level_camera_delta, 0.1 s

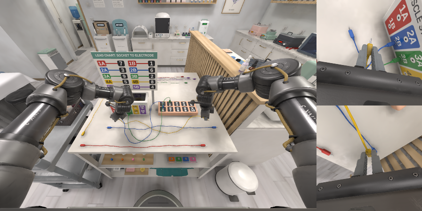R 329 573 453, 33 94 4, 36 -16 92, 12. L -294 596 473, -47 84 28, 52 0 86, 12. Base. Head 0 45. Camera 691, 0 71 71, 100 0 0

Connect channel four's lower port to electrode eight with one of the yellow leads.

R480488520510508516488 L525495497500516500488 B500500500 E501500
